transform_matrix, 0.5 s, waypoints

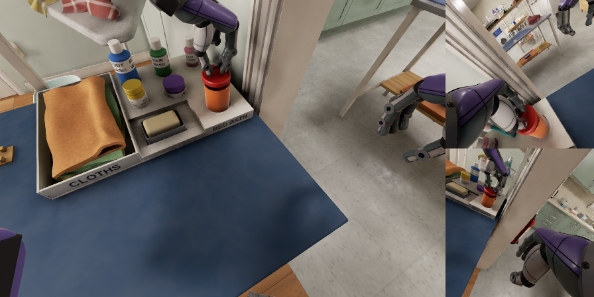R 405 -228 122, 0 0 -100, 94 35 0, 34, tips 15 22 124, 21 71 126, 4 71 125, -12 72 122. L 541 71 127, 5 3 -100, -66 75 -1, 9, tips 15 -33 124, 23 -58 126, 6 -56 125, -10 -43 55. Base. Head 8 56. Camera 197 10 356, 55 8 -83, 14 -99 0
right matrix: -0.350 0.937 0.001 0.405 0.937 0.350 0.002 -0.228 0.001 0.002 -1.000 0.122; gripper: 0.034; thumb: 0.015 0.022 0.124; index: 0.021 0.071 0.126; middle: 0.004 0.071 0.125; ring: -0.012 0.072 0.122
left matrix: -0.752 -0.657 0.055 0.541 -0.657 0.753 0.033 0.071 -0.063 -0.011 -0.998 0.127; gripper: 0.009; thumb: 0.015 -0.033 0.124; index: 0.023 -0.058 0.126; middle: 0.006 -0.056 0.125; ring: -0.010 -0.043 0.055
base: 0.000 0.000 0.000
head: 0.138 0.978

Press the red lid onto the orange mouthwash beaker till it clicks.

right thumb: 0.015 0.022 0.125; middle: 0.004 0.072 0.126; ring: -0.012 0.071 0.122
left matrix: -0.753 -0.658 0.010 0.541 -0.658 0.753 -0.003 0.070 -0.006 -0.009 -1.000 0.122; gripper: 0.000; thumb: 0.015 -0.048 0.119; index: 0.021 -0.048 0.122; middle: 0.005 -0.050 0.122
head: 0.138 0.975
